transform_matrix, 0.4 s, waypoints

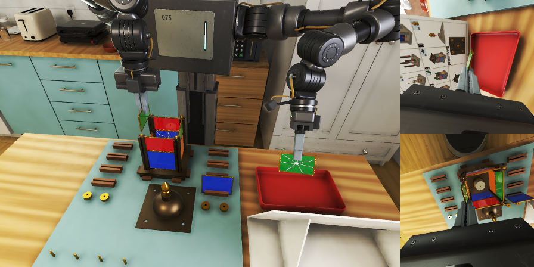R 464 -48 231, 0 0 -100, -9 100 0, 2. L 501 401 161, 55 5 -84, -83 14 -54, 2. Base. Camera 1005 224 610, -77 -14 -63, -19 98 1
right matrix: -0.996 -0.088 0.001 0.464 -0.088 0.996 0.001 -0.048 -0.001 0.000 -1.000 0.231; gripper: 0.002
left matrix: -0.089 -0.833 0.547 0.501 -0.990 0.137 0.047 0.401 -0.114 -0.537 -0.836 0.161; gripper: 0.002
base: 0.000 0.000 0.000

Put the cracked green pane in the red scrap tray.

right matrix: -0.996 -0.088 0.001 0.464 -0.088 0.996 0.000 -0.047 -0.001 0.000 -1.000 0.231; gripper: 0.000
left matrix: 0.080 -0.729 0.680 0.495 -0.997 -0.053 0.060 0.478 -0.008 -0.683 -0.730 0.117; gripper: 0.000
